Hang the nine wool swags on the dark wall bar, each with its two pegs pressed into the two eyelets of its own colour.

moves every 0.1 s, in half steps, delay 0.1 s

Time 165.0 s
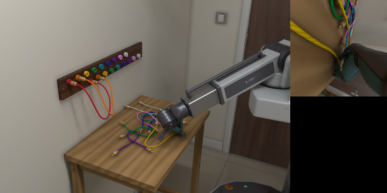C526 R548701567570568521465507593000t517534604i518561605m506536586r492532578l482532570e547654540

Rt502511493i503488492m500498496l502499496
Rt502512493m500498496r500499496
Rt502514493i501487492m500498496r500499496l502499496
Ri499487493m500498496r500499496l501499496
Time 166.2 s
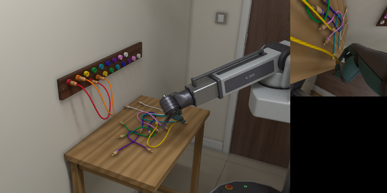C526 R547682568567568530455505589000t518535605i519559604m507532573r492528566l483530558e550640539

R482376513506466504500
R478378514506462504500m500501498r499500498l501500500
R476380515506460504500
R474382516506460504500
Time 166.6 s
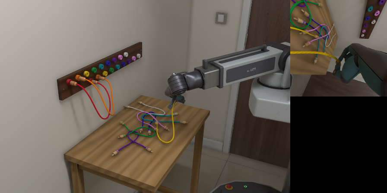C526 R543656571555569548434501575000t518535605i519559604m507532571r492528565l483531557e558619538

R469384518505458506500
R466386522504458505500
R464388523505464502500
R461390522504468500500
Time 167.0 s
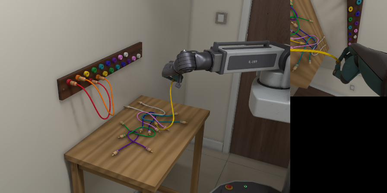C526 R536632575536569562415497553000t518535605i519559604m507533570r492528564l483531557e565600541

R457392521502466499500
R455392522500464500500
R453394521499460503500
R450396520497454503500
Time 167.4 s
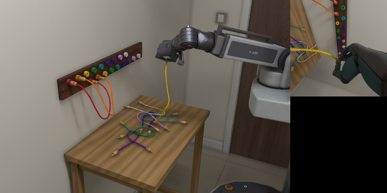C526 R527609579520569569405497531000t518535605i519559604m507533570r492528564l483531557e566583546

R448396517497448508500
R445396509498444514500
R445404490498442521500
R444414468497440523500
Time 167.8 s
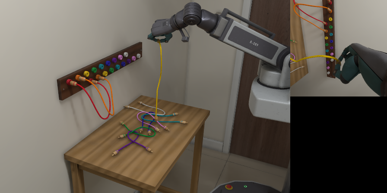C526 R515588580489571570401490495000t518535605i519559604m507533570r492528564l483531557e569566555

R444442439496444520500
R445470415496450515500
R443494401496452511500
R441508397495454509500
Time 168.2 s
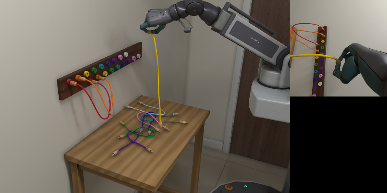C526 R501578563454569556413478455000t518535605i519559604m507533570r492528564l483531557e569559556

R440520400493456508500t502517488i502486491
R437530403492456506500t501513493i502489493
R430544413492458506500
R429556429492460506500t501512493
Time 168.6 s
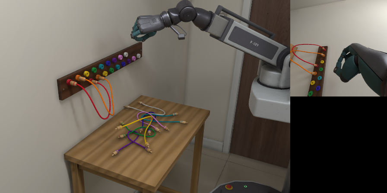C526 R490582544439568539429473435000t519542601i521552600m507533570r492528564l483531556e562562553

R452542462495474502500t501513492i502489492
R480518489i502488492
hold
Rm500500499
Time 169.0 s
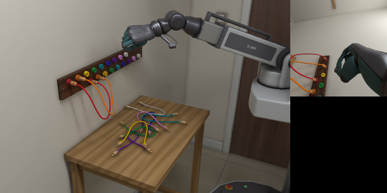C526 R482589536433568528439471426000t518543602i520552601m507533570r492528564l483531556e553569552

R499500503500500500500t501508494i502492494m500499498r500500497l500500498
R497500503t501504496i501496496m500499501r500500499l500500501
Rt500495501i500507501m500501507r500501506l500500503
Rt499484503i498518504m499503514r499503509l500501510
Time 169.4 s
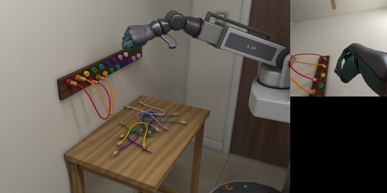C526 R481589536433568528439471426000t518542602i521552601m507532570r492528564l482531556e553569552

Rt499482502i497519504m500502510r499502511l500502513
R502514505499500498500t499486502m500503509r500501507
R508538507498502496500t500495500i498504501m500502506r500501503
R516562511494506492500r500501502
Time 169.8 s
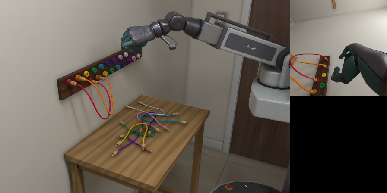C526 R482591536433569528439471426013t517525605i518571605m507535584r491531576l482532568e553570552

R519582513490510483500l500500502
R520594515485512476500
R521600517482514471500t500501500
R523602516477516469500
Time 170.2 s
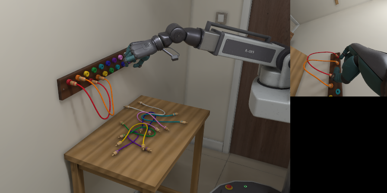C526 R486609538445579527430474433014t517525604i517571605m506536587r491532578l482532570e555580553

R522600514475518468500
R522598514475520468500
R521598513472520467500
R521598513470518467500
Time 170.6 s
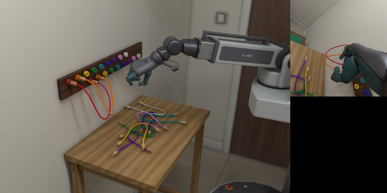C526 R493634541471594515416482450013t517525604i517571605m506536587r491532578l482532570e553594557

R521596513467518471500
R521596513466520473500
R521598513466520473500
R521598513467518475500
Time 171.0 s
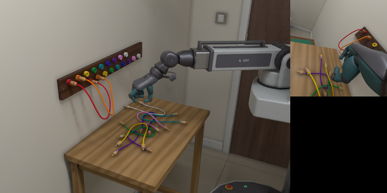C526 R498655542491599494407489466013t517525604i517571605m506536587r491532578l482532570e552608563

R522600510466518478500
R521600508465518481500
R521598508468516483500
R518590505472514486500
